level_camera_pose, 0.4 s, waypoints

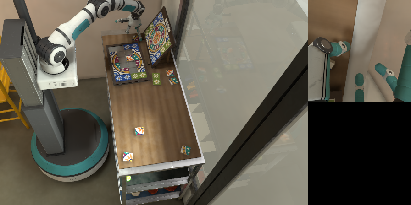R -44 1491 1627, -19 95 23, 53 -10 84, 64, tips 0 -40 147, 113 -37 129, 24 33 147, -23 32 147, -112 -37 129. Base. Camera 1539, 7 83 55, 100 -9 0
R489873657481595523553490584064t500500500i500500500m500500500r500500500l500500500 B500500500

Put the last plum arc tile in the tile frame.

R486874658481595523553490584064m499499500l500500501
